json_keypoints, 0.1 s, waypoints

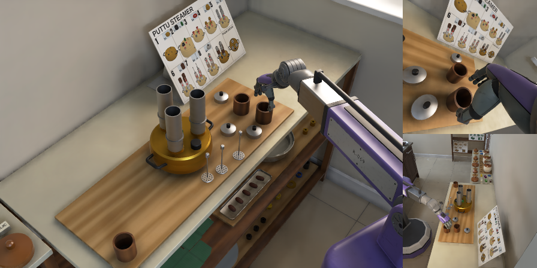R 751 -67 106, 0 1 -100, 100 -9 0, 72, tips 15 4 122, 21 91 122, 4 92 123, -12 92 119, -28 91 103. Base. Camera -201 689 1148, 62 -33 -71, -48 -88 -1
{"arm": {"points": [750.9, -68.2, 225.8, 704.8, -63.4, 105.9, 796.9, -71.5, 105.8], "thumb": [15.0, 4.1, 122.1], "index": [21.4, 91.4, 122.1], "middle": [4.0, 91.7, 122.8], "ring": [-12.4, 91.7, 119.5], "little": [-27.9, 91.4, 103.4]}, "base": [0.0, 0.0, 0.000]}

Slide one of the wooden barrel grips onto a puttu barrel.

{"arm": {"points": [750.8, -73.0, 217.9, 704.6, -68.6, 97.9, 797.1, -76.7, 97.9], "thumb": [14.8, 4.4, 122.1], "index": [21.4, 92.7, 122.5], "middle": [3.9, 92.3, 122.8], "ring": [-12.4, 91.5, 119.5], "little": [-27.8, 91.4, 103.6]}, "base": [-0.2, 0.5, 0.000]}
